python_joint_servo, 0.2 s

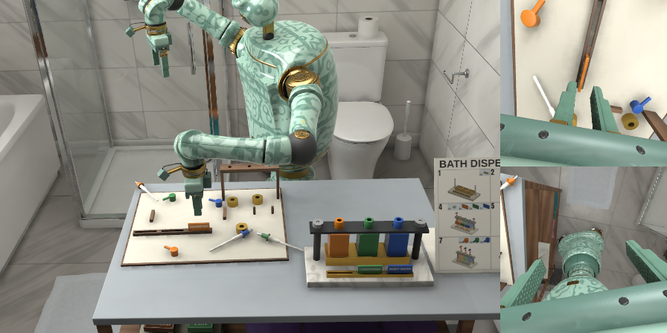R joints 139 30 -98 98 -96 120 -153, 443 -119 322, 0 0 -100, 0 -100 0, 110. L joints 88 65 -74 94 -133 117 -33, 506 402 94, -1 -1 -100, -38 -93 1, 21. Torso joints 268. Base. Camera 848 1663 1032, -32 -79 -53, -92 39 -3
right.servo_j([2.426, 0.521, -1.717, 1.704, -1.680, 2.086, -2.675])
right.gripper.move(0.110)
left.servo_j([1.539, 1.138, -1.296, 1.644, -2.329, 2.041, -0.579])
left.gripper.move(0.021)
torso.move(0.268)
base.move(0.000, 0.000, 0.000)

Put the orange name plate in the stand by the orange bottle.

left.servo_j([1.496, 1.133, -1.289, 1.643, -2.323, 1.990, -0.551])
